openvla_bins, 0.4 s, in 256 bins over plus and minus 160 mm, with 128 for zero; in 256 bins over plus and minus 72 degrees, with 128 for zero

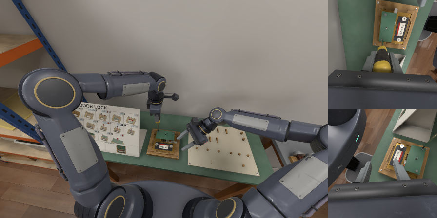R 91 173 617, -68 63 38, -30 -71 64, 52. L -35 42 653, 0 67 75, -10 74 -66, 31. Base. Camera 1590, 0 -67 -74

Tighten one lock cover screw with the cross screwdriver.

128 128 128 128 128 128 121 128 128 128 128 73 67 0 128 128 128
